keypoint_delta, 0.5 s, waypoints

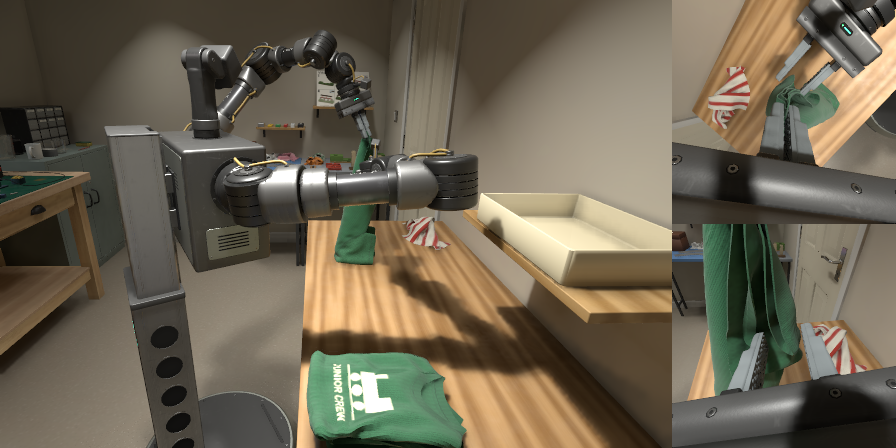R 136 252 1167, 14 21 97, 96 -27 -8, 36. L 97 128 1183, 42 90 -9, -85 35 -40, 4. Base. Camera 566, 1 34 94, 100 -2 0

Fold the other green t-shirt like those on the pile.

R500500500534491497466510503 L500500500504498502496501498 B500500500
